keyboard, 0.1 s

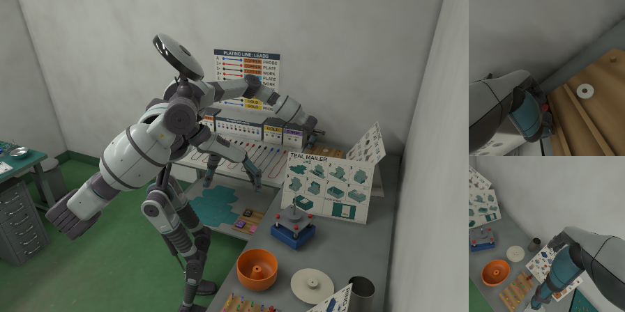R -28 553 789, 1 100 0, 99 -1 -11, 119, tips 21 -14 152, 30 130 154, 6 130 155. L 490 1116 2002, -9 99 4, -44 0 -90, 14, tips 24 -34 133, 26 -82 135, 9 -55 92. Base. Camera 1127, -2 51 86, 100 3 0

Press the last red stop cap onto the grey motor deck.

L> f1
